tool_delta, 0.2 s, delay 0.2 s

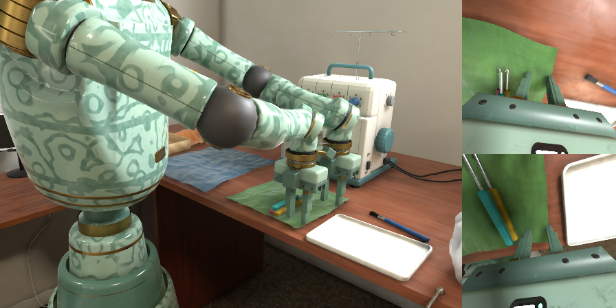R 154 394 776, 0 100 -1, 72 -1 -70, 29. L 255 395 869, 0 100 0, 72 0 -70, 30. Base. Camera 416, 0 31 95, 100 0 0

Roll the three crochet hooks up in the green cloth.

R501499502500500500500 L500500503500500500500
